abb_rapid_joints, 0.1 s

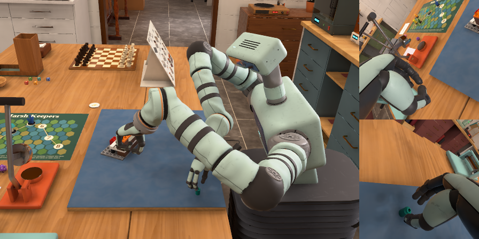R joints 146 19 -99 111 86 -56 108, 385 183 61, 0 0 -100, 70 72 0, 28, tips 13 19 104, 20 60 105, 5 60 105. L joints 111 88 -59 101 123 -91 49, 586 272 240, 0 0 -100, -94 35 0, 0, tips 15 -31 90, 16 -48 92, 5 -36 62. Torso joints 93. Base. Camera 485 1020 775, -3 -87 -50, -100 2 3
T_ROB_R: MoveAbsJ [145.9,18.9,-99.2,110.6,85.9,-55.9,107.6], vmax, fine, tool0;
T_ROB_R: g_MoveTo 27.6;
T_ROB_R: Set_thumb [12.6,19.5,104.2];
T_ROB_R: Set_index [19.9,59.8,105.2];
T_ROB_R: Set_middle [5.1,59.7,105.3];
T_ROB_L: MoveAbsJ [110.5,88.5,-59.2,101.3,123.3,-90.6,49.3], vmax, fine, tool0;
T_ROB_L: g_MoveTo 0.0;
T_ROB_L: Set_thumb [15.0,-30.8,90.1];
T_ROB_L: Set_index [15.6,-48.0,91.7];
T_ROB_L: Set_middle [5.4,-36.1,62.0];
Set_torso [92.9];
Set_base [0.0,0.0,0.0];

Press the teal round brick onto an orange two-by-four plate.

T_ROB_R: MoveAbsJ [145.7,19.0,-99.3,110.6,85.8,-55.8,107.5], vmax, fine, tool0;
T_ROB_R: g_MoveTo 27.8;
T_ROB_R: Set_thumb [12.7,19.3,104.2];
T_ROB_R: Set_index [20.0,59.7,105.7];
T_ROB_R: Set_middle [5.9,59.7,105.0];
T_ROB_L: MoveAbsJ [110.5,88.4,-59.3,101.3,123.3,-90.5,49.3], vmax, fine, tool0;
T_ROB_L: Set_thumb [15.1,-30.7,90.1];
T_ROB_L: Set_index [15.5,-48.1,91.8];
T_ROB_L: Set_middle [5.3,-36.6,62.8];
Set_base [0.2,0.0,0.0];
